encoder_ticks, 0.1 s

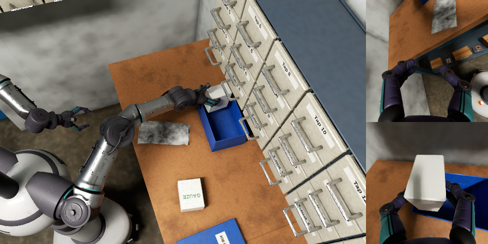R joints 113 -6 -51 52 -132 22 -90, 559 -369 1028, 69 -47 -55, -56 -83 1, 45, tips 0 -29 96, 8 28 97, -8 27 97. L joints 117 32 70 142 44 61 -38, 300 1 982, 64 -47 -61, -77 -35 -53, 37, tips 0 25 96, 8 -23 97, -8 -24 97. Torso joints 289. Camera -27 -482 1983, 42 15 -90, 42 -91 4
3334,1984,1470,2643,550,2297,1022,45,0,-29,96,8,28,97,-8,27,97,3377,2409,2847,3664,2544,2738,1613,37,0,25,96,8,-23,97,-8,-24,97,289

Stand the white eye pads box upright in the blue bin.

3254,2012,1457,2578,560,2274,1052,30,0,-11,93,8,12,94,-8,11,94,3377,2409,2847,3664,2544,2738,1613,37,0,24,96,8,-24,97,-8,-24,97,289
